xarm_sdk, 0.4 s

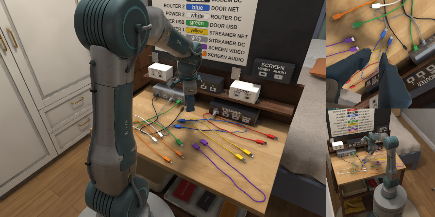R 513 -29 149, 21 3 -98, 88 43 20, 26. Base. Camera -217 -268 645, 74 37 -56, 42 -91 -5
arm.set_servo_cartesian([512.7, -29.4, 148.9, 168.2, 3.6, 115.4])
arm.set_gripper_position(241)
base.move(0.0, 0.0, 0.0)

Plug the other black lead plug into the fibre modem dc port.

arm.set_servo_cartesian([535.4, -33.6, 165.8, 169.2, 3.4, 125.2])
